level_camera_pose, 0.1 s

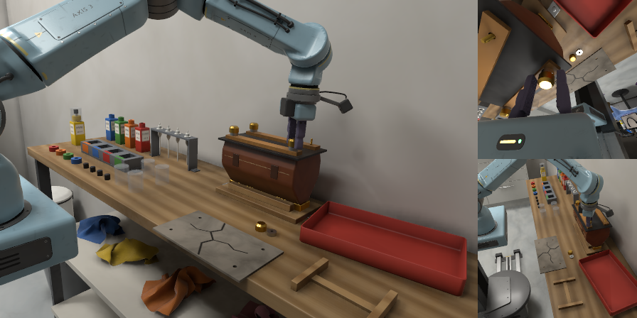R 137 165 709, -1 100 1, 24 1 -97, 34. Base. Camera 350, 1 28 96, 100 -5 0
R534541427499600501524501403034 B500500500

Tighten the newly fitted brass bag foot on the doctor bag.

R536541428499600501569501427034
